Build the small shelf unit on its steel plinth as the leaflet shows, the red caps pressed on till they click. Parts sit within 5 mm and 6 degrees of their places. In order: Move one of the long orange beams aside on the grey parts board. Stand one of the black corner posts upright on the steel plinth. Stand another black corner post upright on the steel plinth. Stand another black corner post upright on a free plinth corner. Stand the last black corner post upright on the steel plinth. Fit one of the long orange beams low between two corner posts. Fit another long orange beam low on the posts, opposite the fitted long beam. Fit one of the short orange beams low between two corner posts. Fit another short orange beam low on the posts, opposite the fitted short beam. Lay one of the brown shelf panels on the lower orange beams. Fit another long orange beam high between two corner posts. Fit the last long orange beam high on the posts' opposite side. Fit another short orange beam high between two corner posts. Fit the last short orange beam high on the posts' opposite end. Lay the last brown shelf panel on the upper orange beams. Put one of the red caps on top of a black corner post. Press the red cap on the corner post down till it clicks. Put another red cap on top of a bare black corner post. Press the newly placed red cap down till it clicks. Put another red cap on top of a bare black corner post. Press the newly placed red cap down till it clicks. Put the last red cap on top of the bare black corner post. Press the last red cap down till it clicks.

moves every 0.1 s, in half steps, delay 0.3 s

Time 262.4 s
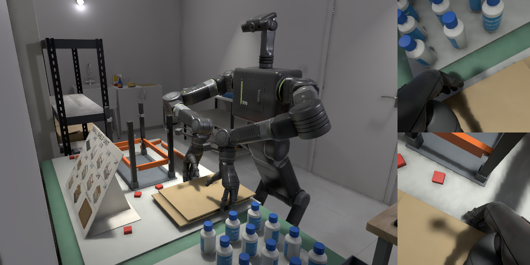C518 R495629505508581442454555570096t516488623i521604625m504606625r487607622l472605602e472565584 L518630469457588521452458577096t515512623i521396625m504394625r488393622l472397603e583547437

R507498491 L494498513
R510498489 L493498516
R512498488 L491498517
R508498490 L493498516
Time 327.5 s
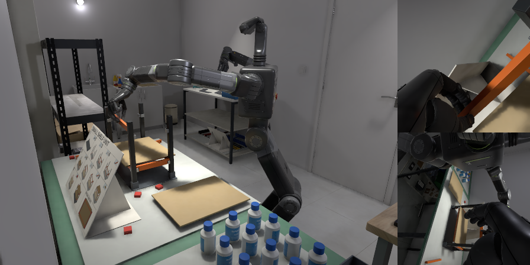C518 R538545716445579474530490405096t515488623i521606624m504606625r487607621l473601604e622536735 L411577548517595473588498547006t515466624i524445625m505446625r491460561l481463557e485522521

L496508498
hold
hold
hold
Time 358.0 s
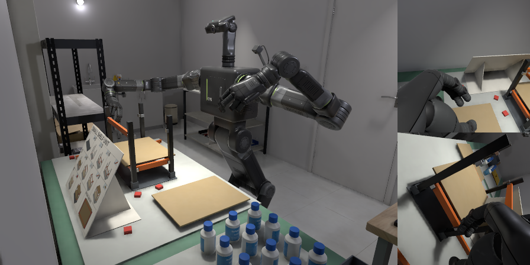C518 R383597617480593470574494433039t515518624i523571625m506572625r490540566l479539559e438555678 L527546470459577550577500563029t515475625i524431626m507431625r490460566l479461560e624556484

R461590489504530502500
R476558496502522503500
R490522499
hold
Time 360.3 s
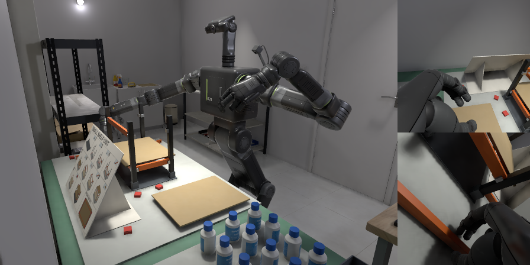C518 R368639613474595484553500415023t515527625i524566625m506566625r490540567l478539560e434571661 L527546470459577550577500563029t515475625i524431626m507431625r490460566l479461560e624556484

Rt499505500i500495500m500494500
Rt500505500i500495500m500494500
Rt500501500i500495500m500499500
Rt500505498i500498499m500497498r500500499
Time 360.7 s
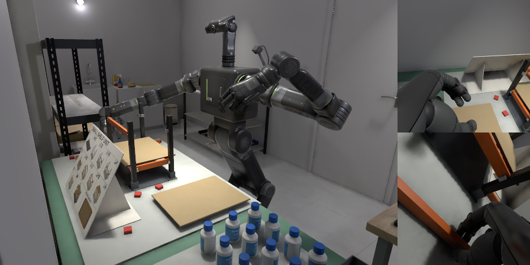C518 R368640613474595484553500415012t515533625i524560625m506559626r490540567l478539560e434571660 L527546470459577550577500563029t515475625i524431626m507431625r490460566l479461560e624556484

Rt501513496i499496498m499493497r500500497l501501498
Rt502521492i498493496m499490495
Rt502522492i498491497m499489495r500500497l501500497
Ri498491497r500500497l501500497
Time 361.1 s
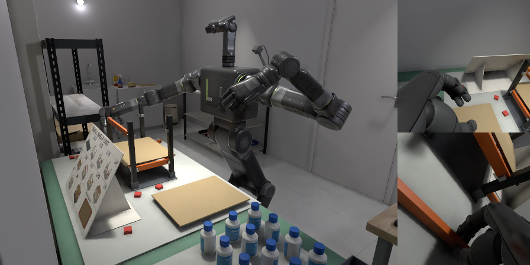C518 R368640613474595484553500415008t515534625i524557626m507557626r490540567l478539560e434571660 L527546470459577550577500563029t515475625i524431626m507431625r490460566l479461560e624556484

Rr500500497
Rr500500497l500500498
Rl501498500
hold
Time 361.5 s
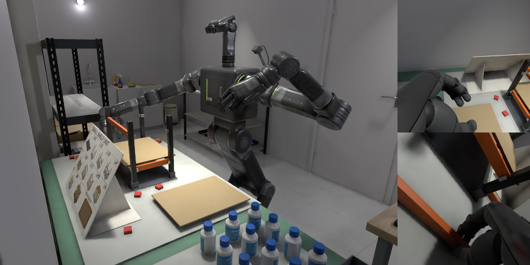C518 R368641613474595484553500415006t515536624i524557625m506557626r490540562l479539556e434571660 L527546470459577550577500563029t515475625i524431626m507431625r490460566l479461560e624556484

hold
Rl501499501
hold
Rl502499502
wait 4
R500490500
R500480500
R500466500
R500456500
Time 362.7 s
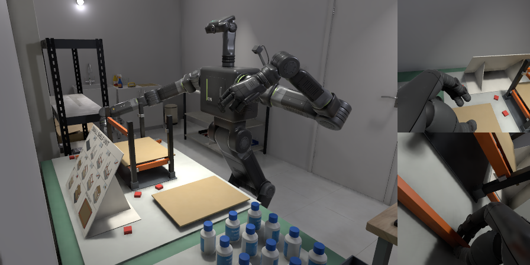C518 R368641613474595484553500415006t515536624i523557625m506557626r491540560l481536557e434571660 L527546470459577550577500563029t515475625i524431626m507431625r490460566l479461560e624556484

R500446500
R500446500
R501464502
hold
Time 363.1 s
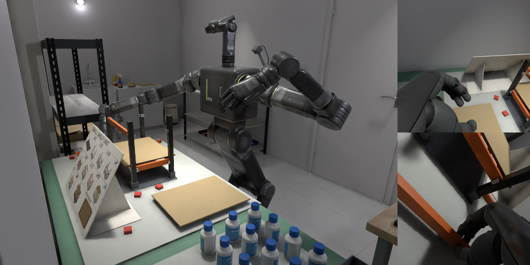C518 R368636613474595484553500415006t515536624i523557625m506556626r491540560l481536557e434569663 L527546470459577550577500563029t515475625i524431626m507431625r490460566l479461560e624556484

R500498500
hold
hold
R500492500500488500500
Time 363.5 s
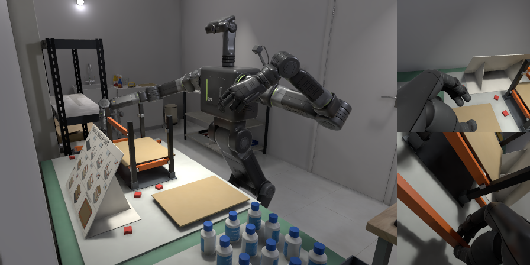C518 R368628613474595484553500415006t515536624i523557625m506556626r491540560l481536557e434566666 L527546470459577550577500563029t515475625i524431626m507431625r490460566l479461560e624556484

R500484500499474498500
R502466496499460498500
R504448495500452500500
R509420492501450506500
R513400490502450511500
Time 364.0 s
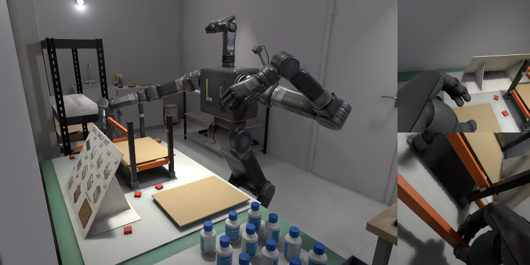C518 R368627613475595482557500418006t515536624i523557625m506556626r491540560l481536557e432566663 L527546470459577550577500563029t515475625i524431626m507431625r490460566l479461560e624556484

R514386489502454515500
R514384489503460517500
R515384486502466520500
R517386485502470522500
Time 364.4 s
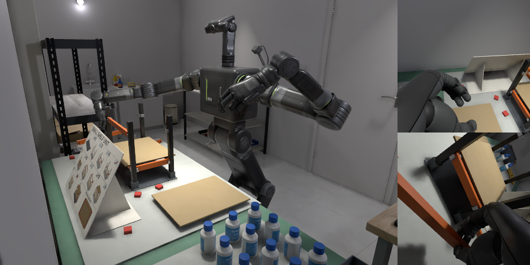C518 R369612611480594474583502444006t515536624i523557625m506556626r491540560l481536557e428559657 L526546470460577550577499563029t515475625i524431626m507431625r490460566l479461560e624556484

R517386482503474524500
R519386481504474526500
R525388476505476527500e502456511
R532390471506476529500e500452507
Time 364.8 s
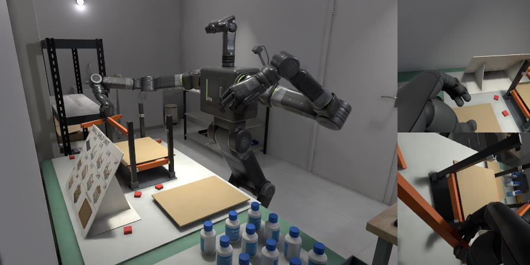C518 R372589609474592470593516467006t515536624i523557625m506556626r491540560l481536557e428550660 L527546470460577550577500563029t515475625i524431626m507431625r490460566l479461560e624555484

R539398465510476532500
R551406457511476533500e500452500
R569430447513476529500e503452501
R582454442516478523500e500458493
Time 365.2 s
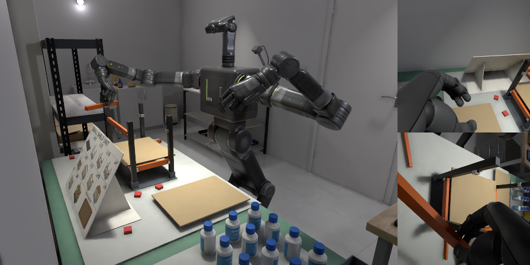C518 R376567604462586467592535484006t515536624i523557625m506556626r491540560l481536557e428541662 L527546470460577550577500563029t515475625i524431626m507431625r490460566l479461560e624556484

R592488440519478512500e497466479
R594506439517480501500e494470471
R593526444516480488500e492484467
R591534445514478480500e490484460
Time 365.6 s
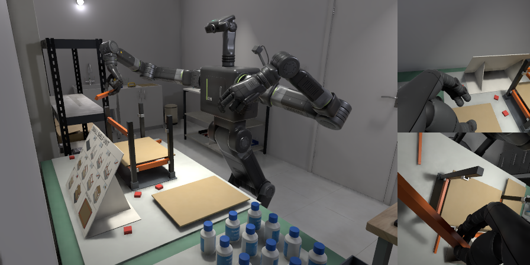C518 R389552594450580468584554503006t515536624i523557625m506557626r491540560l481536557e428532662 L527546470460577550577499563029t515475625i524431626m507431625r490460566l479461560e624555485

R587544450513476471500e488494453
R584546454512476465500
R578546460510474459500
R569544463508474455500
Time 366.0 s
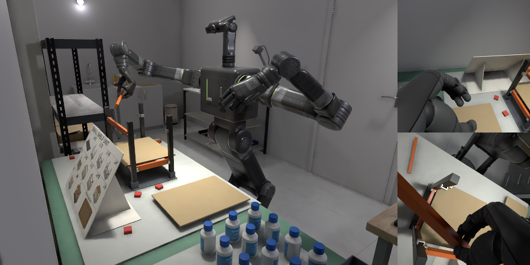C518 R408556582458586471584549522006t515536624i523557625m506557626r491540560l481536557e427528655 L527546469459577550577500563029t515475625i524431626m507431625r490460566l479461560e624555484

R553538472505474455500e491520454
R539530479502478461500e494512464
R527520486500484469500e497508476
R521514492500488477500
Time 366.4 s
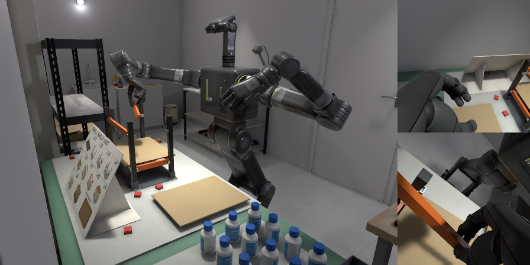C518 R426566573487595473588524540006t515536624i523557625m506557626r491540560l481536557e424531645 L527546469459577550577500563029t515475625i524431626m507431625r490460566l479461560e624556484

R519514493500492484500
R524516493499494491500
R532526490500498496500
R536530490
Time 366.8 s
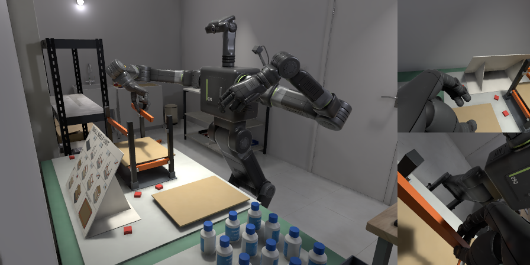C518 R433571569512596474586503551006t515536624i523557625m506557626r491540560l481536557e423534639 L527546469459577550577500563029t515475625i524431626m507431625r490460566l479461560e624556484

R526524493
hold
hold
hold
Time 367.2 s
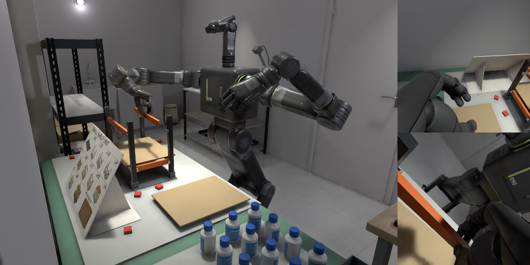C518 R440576567517595475585499553006t515536624i523557625m506557626r491540560l481536557e423537637 L527546469459577550577500563029t515475625i524431626m507431625r490460566l479461560e624556484

hold
R499498503
R499498505
hold
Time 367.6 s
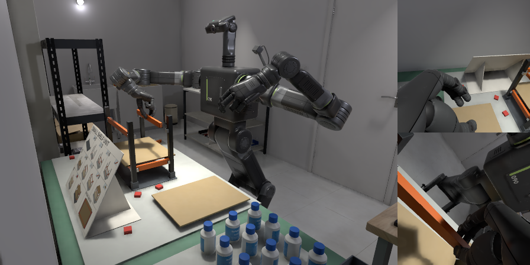C518 R441577567517595475585499553006t515536624i523557625m506557626r491540560l481536557e423537637 L527546469459577550577500563029t515475625i524431626m507431625r490460566l479461560e624556484

hold
hold
R507498508
R513498511500502500500
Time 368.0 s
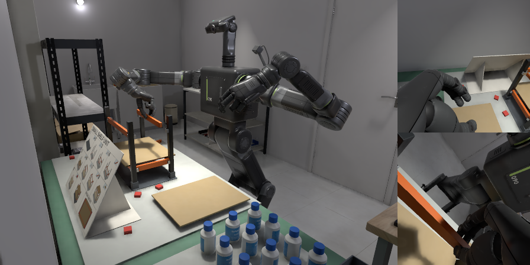C518 R441577567517595475585499553006t515536624i523557625m506557626r491540560l481536557e423537637 L527546469459577550577500563029t515475625i524431626m507431625r490460566l479461560e624556484

R518498515
R515496514500504500500
R511496514
R507498515
R507500515499494498500
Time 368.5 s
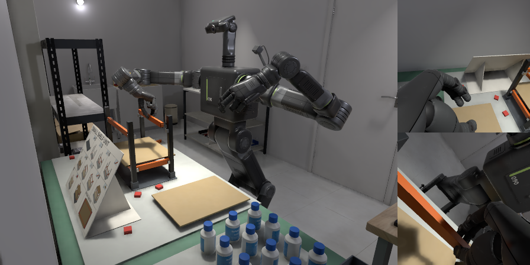C518 R443577568517595475585499552006t515536624i523557625m506557626r491540560l481536557e423537639 L527546469459576550577500563029t515475625i524431626m507431625r490460566l479461560e624556484

R510500513499488498500
R511504507500490500500
R509510504500494500500
hold
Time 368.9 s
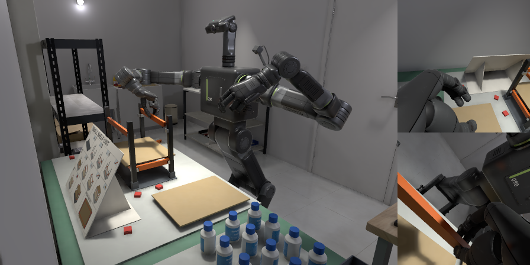C518 R445577571517595474585499552006t515536624i523557625m506557626r491540560l481536557e423538642 L527546469459577550577500563029t515475625i524431626m507431625r490460566l479461560e624556484

hold
hold
R497500502501500502500
R497502502
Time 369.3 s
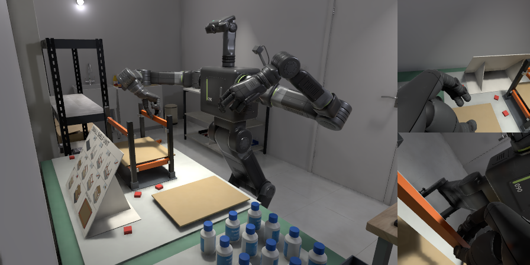C518 R447579572518595475582499557006t515536624i523557625m506557626r491540560l481536557e423538642 L527546469459576550577500563029t515475625i524431626m507431625r490460566l479461560e624556484

R498506501
R499508503500502500500
R499510503
R498510504
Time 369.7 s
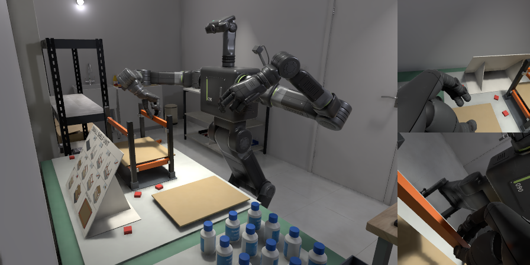C518 R447579572518595476582499557006t515536624i523557625m506557626r491540560l481536557e423538641 L527546469459577550577500563029t515475625i524431626m507431625r490460566l479461560e624556484

R498510501
R498510501
hold
R499502503
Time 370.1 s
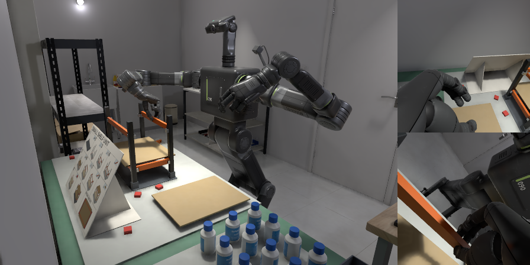C518 R447581572517595476583499556006t515536624i523557625m506557626r491540560l481536557e423539642 L527546469459577550577500563029t515475625i524431626m507431625r490460566l479461560e624556484

hold
hold
Rt501511497i499495499m500495498l499500500
Rt500501500i500500501m500499500l500500501
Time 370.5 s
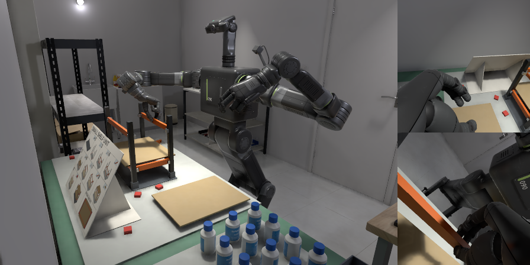C518 R447583571517595476583499556005t515536624i523557625m506557626r491540560l481536557e423540641 L527546469459577550577500563029t515475625i524431626m507431625r490460566l479461560e624556484

Rt500499500i500501500m500501500l501500500
R499500503t500499500i500502500m500502500l501500500
Rt500498499i500502499m500502499
Rt500498500i500503500m500503500
Rt500492500i500508500m500509500r500500502l500501501
R498498501t500492500i500509500m500510500r500501503
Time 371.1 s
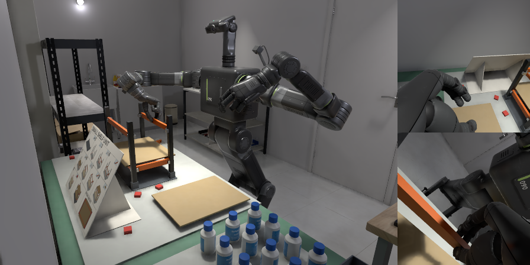C518 R447583572517595476583499556009t515534625i523558626m507558626r490540560l480536557e423540642 L527546469459577550577500563029t515475625i524431626m507431625r490460566l479461560e624556484

Rr500501503l499501500
Rr499501503l500501500
Rr499500502
Rr500500502l500501501
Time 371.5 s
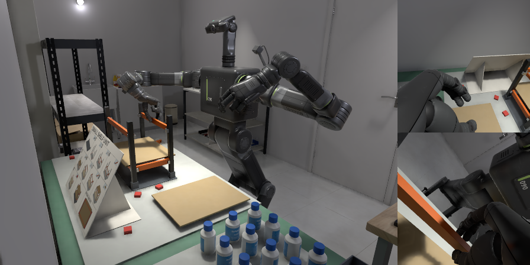C518 R447583572517595476583499556023t515527625i523566626m507566626r491540562l480537558e423540642 L527546469459577550577500563029t515475625i524431626m507431625r490460566l479461560e624556484

R498492504
R495480508l500501501
R493470511
R493466511r500499501l500501501
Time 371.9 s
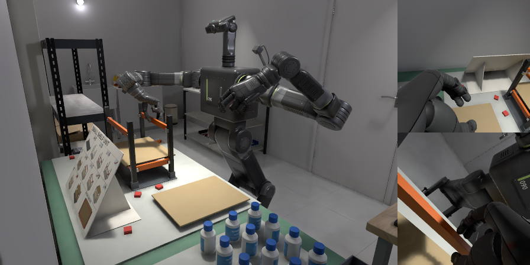C518 R447583571517595476583499556029t515525624i524569626m507569626r490541565l479538558e423540641 L527546469459577550577500563029t515475625i524431626m507431625r490460566l479461560e624556484

R482460513500496500500
R461452517499490498500e501476497
R466438518499488498500e504454502
R502422520497492499500e507444512
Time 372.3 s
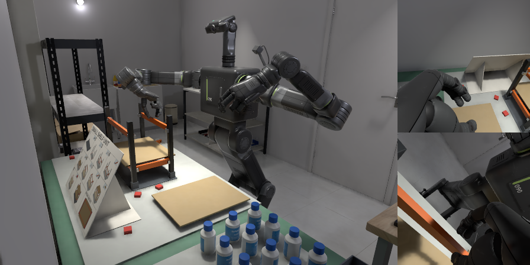C518 R446577573517595476583499556029t515525624i524569626m507569626r490540566l479539559e423538643 L527546469459577550577500563029t515475625i524431626m507431625r490460566l479461560e624556484

R538414521497498502500e510448520
R555410525
R558408526500502500500
R554408528500504500500
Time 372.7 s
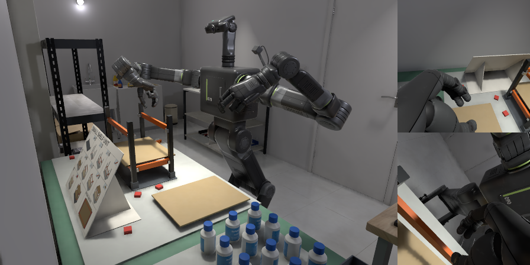C518 R443563576520595475579500561029t515525624i524569626m507569626r490540566l479539560e424530644 L527546469460577550577499563029t515475625i524431626m507431625r490460566l479461560e624556484

R550410528
R549410531502504499500
R547408532503504498500
R544406534503506498500
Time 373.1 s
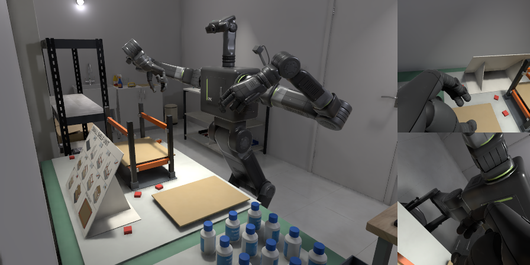C518 R453547581518595474580501560029t515525624i524569626m507569626r490540566l479539560e426521647 L527546469459576550577500563029t515475625i524431626m507431625r490460566l479461560e624555484

R533428527503506498500e516462511
R516464516
hold
hold
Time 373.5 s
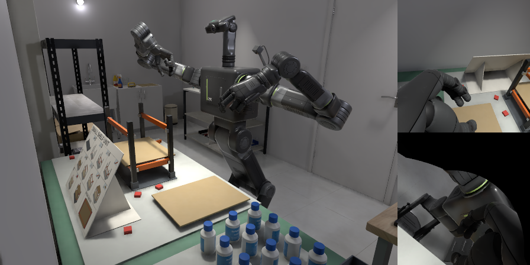C518 R463528587517595475582500558029t515525624i524569626m507569626r490540566l479539560e429513650 L527546469459576550577500563029t515475625i524431626m507431625r490460566l479461560e624555484

hold
hold
hold
R499502503 L499500503
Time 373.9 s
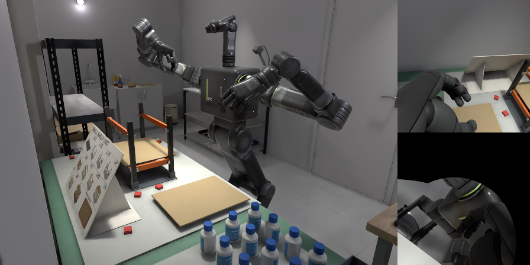C518 R466524589517596476583499556029t515525624i524569626m507569626r490540566l479539560e431510651 L527546469459577550577500563029t515475625i524431626m507431625r490460566l479461560e624555485

R498510501e494522494 L498510501e511494507
R497522502e490544487 L498524501e516494511
R497536502e488562484 L497536502e516506511
R497546502e487566487 L497544502e514516512
R496554500e488566491 L498552501e515518514
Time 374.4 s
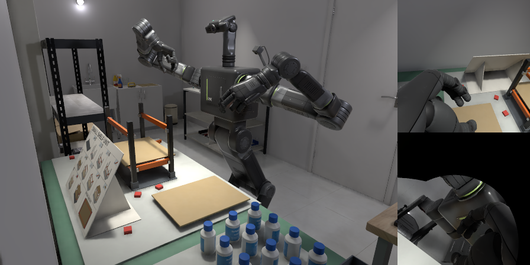C518 R466525589517595476583499556029t515525624i524569626m507569626r490540566l479539560e430511650 L527546469459576550577500563029t515475625i524431626m507431625r490460566l479461560e625555485

R496554500e489564493 L498552501e513520513
R496548500e490560492 L497548499e508526509
R498546501e489560490 L496546500e504530507
R498544501e490554492 L496542500e503530505
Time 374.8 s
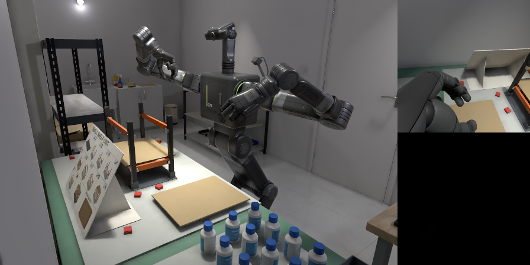C518 R465534589517595476583499556029t515525624i524569626m507569626r490540566l479539560e428524648 L527556470460577550577500563029t515475625i524431626m507431625r490460566l479461560e628557488

R496542500e491550493 L498540501e503528505
R496538500501500497500e491546493 L498536501e501528506
R497534502e493544492 L497534502502500499500e500526504
R498538501e490550492 L497538502e500528504
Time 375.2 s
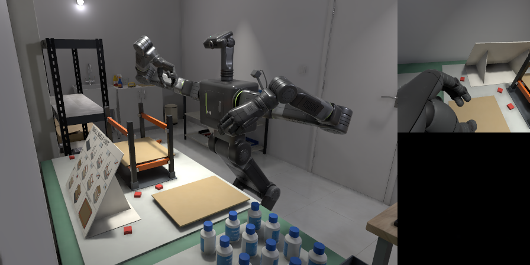C518 R465544589517595476583499556029t515525624i524569626m507569626r490540566l479539560e426536646 L527566469459577550577500563029t515475625i524431626m507431625r490460566l479461560e630563490

R496540500e489550490 L498540501e500528507
R497542499e488552488 L498540501e501532509
R497546502e487558489 L498546501e502536511
R499544503e486558488 L497544502e501536509
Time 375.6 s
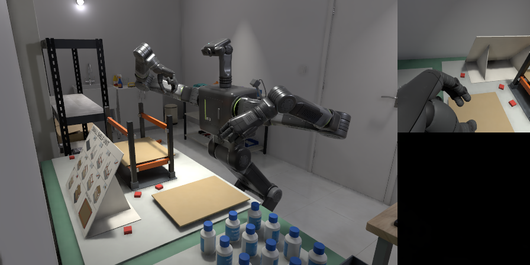C518 R465552589518595476583498556029t515525624i524569626m507569626r490540566l479539560e424546645 L527574469460576550577499563029t515475625i524431626m507431625r490460566l479461560e630568491

R499538503e487550489 L498538501e502530511
R499532503e487544487 L498530501e499526510
R499524503500500500500e488542484 L499524503e498526508
R499512503498500501500e492526486 L499510503498500501500e501514509
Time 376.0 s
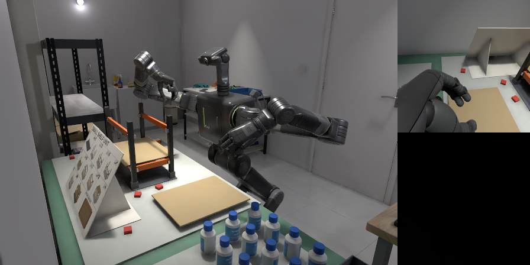C518 R465561589518595476583498556029t515525624i524569626m507569626r490540566l479539560e421557643 L527583469460576550577499563029t515475625i524431626m507431625r490460566l479461560e630575493

Re498508492
hold
R499502503
L498500501
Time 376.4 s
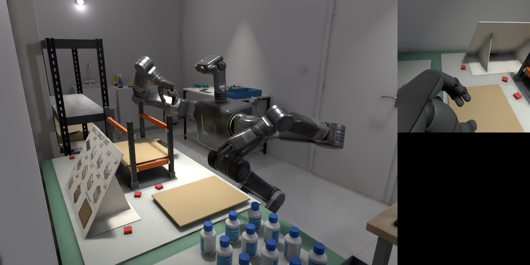C518 R465566589518595476583499556029t515525624i524569626m507569626r490540566l479539560e419565640 L527588470460576550577499564029t515475625i524431626m507431625r490460566l479461560e630580494

hold
R493496497499506498500t500497500i500504500m500503500
R487482487498524492500t500495500i500505500m500505500
R475468471496542489500
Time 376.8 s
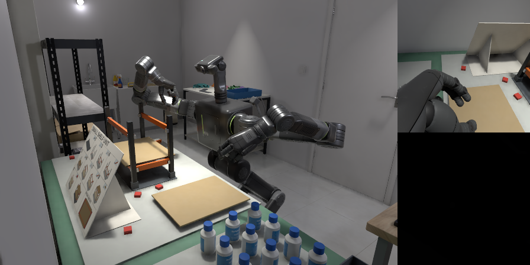C518 R466566589518595475583499556029t515525624i524569626m507569626r490540566l479539560e419565640 L527588470459576550577500563029t515475625i524431626m507431625r490460566l479461560e630579495

R455458452495552484500
R436456440495552484500
R416462441496548486500
R401472448497544488500
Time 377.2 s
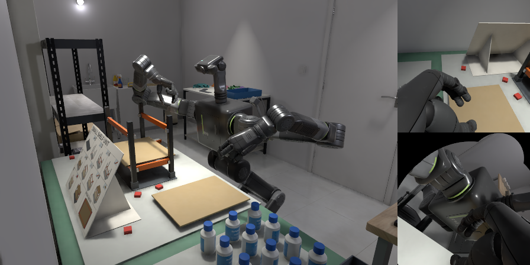C518 R464562586518594471590496543038t514521624i524573626m507574626r490540566l479539560e420565642 L527588470459576550577500563029t515475625i524431626m507431625r490460566l479461560e630579495

R393486457498542489500
R388498465499540491500
R385508471499538491500
R383516477502536492500
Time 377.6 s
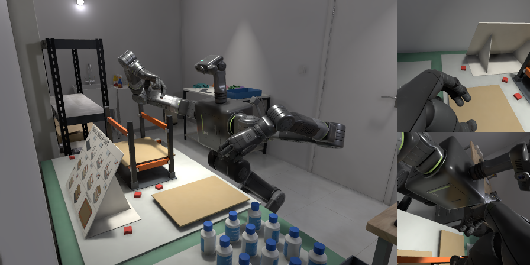C518 R448554574516592464599487511039t514520624i524574626m507574626r490540566l479539560e420563641 L527588469459576550577500563029t515475625i524431626m507431625r490460566l479461560e630579495

R385524480503534493500
R388532481501532495500
R392542483501532495500
R395552484504532495500
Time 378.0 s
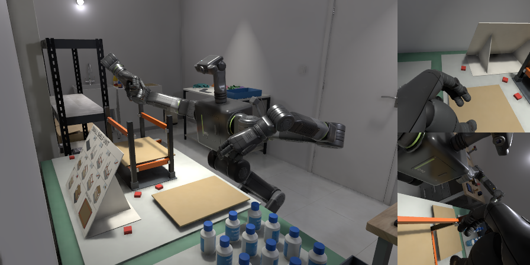C518 R425555567513591460597480484039t514520624i524574626m507574626r490540566l479539560e419564639 L527588470459576550577500563029t515475625i524431626m507431625r490460566l479461560e630579495

R400562485504532495500
R406570484504530495500
R415580483505530497500
R423588481506528499500
